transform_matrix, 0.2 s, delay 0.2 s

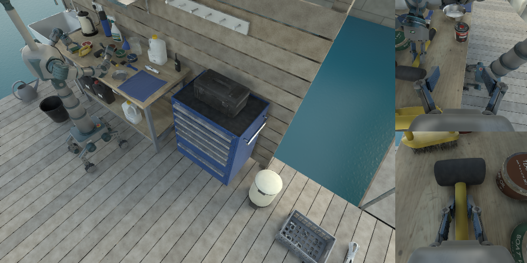R 530 205 922, -6 76 -65, 100 8 0, 22. L 326 265 1063, 16 -81 -57, -98 -20 1, 89. Base. Camera -252 -1862 2281, 44 42 -80, 69 -72 0
right matrix: -0.051 0.997 -0.061 0.530 0.648 0.079 0.757 0.205 0.760 -0.001 -0.650 0.922; gripper: 0.022
left matrix: 0.120 -0.981 0.155 0.326 -0.559 -0.196 -0.806 0.265 0.821 0.010 -0.571 1.063; gripper: 0.089
base: 0.000 0.000 0.000

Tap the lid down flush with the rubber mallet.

right matrix: 0.131 0.986 -0.105 0.518 0.595 0.007 0.803 0.192 0.793 -0.168 -0.586 0.995; gripper: 0.000
left matrix: 0.120 -0.981 0.155 0.326 -0.558 -0.196 -0.806 0.265 0.821 0.010 -0.571 1.063
